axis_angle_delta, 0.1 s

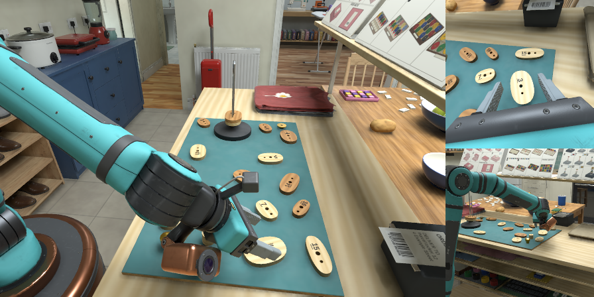R 810 -244 66, 71 19 -68, 25 -97 0, 74. Camera 717 -580 461, 5 85 -52, 100 -5 0

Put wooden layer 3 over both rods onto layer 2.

position: 0.3 0.2 -1.0
